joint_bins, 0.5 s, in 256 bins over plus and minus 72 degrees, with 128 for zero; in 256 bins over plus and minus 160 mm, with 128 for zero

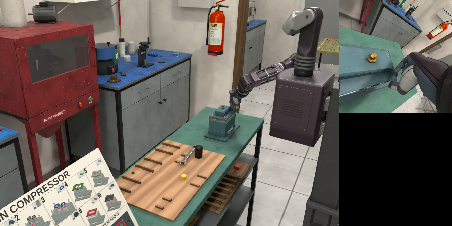R joints 96 76 -118 119 42 -71 97, 446 -360 114, -1 1 -100, 77 -64 -1, 3, tips 15 27 91, 15 49 92, 5 38 54, -9 35 48, -18 35 43. Torso joints 736. Base. Camera -214 1130 775, 54 -75 -39, -81 -58 0

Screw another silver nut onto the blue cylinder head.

128 127 129 130 128 126 130 24 128 123 129 127 135 130 128 128 128 128 128 128 128 128 128 128 128 128 128
